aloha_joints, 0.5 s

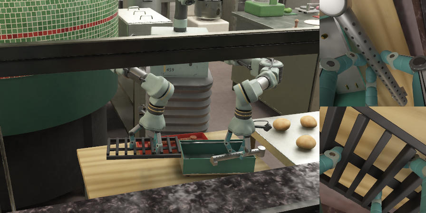R joints 102 16 -113 72 -112 101 108, 598 -145 125, 2 -20 -98, -6 98 -20, 78, tips 0 -54 146, 32 29 145, -33 29 145. L joints 91 25 -90 63 -125 109 24, 631 194 124, 1 0 -100, 94 35 1, 19, tips 0 21 146, 12 -10 144, -12 -10 144. Torso joints 356. Base. Camera 1940 -129 862, -92 2 -39, 1 100 2
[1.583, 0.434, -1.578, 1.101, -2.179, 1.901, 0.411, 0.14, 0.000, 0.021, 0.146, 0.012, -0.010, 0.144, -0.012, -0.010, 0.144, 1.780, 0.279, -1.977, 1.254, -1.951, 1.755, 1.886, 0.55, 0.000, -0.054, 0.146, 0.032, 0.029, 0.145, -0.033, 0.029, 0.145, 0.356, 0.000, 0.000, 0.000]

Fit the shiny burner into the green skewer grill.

[1.590, 0.536, -1.560, 1.661, -2.184, 1.929, 0.564, 0.03, 0.000, 0.011, 0.141, 0.006, -0.004, 0.140, -0.005, -0.003, 0.139, 1.787, 0.276, -1.979, 1.254, -1.951, 1.761, 1.884, 0.44, 0.000, -0.017, 0.138, -0.001, -0.001, 0.128, 0.001, 0.000, 0.128, 0.356, 0.000, 0.000, 0.000]
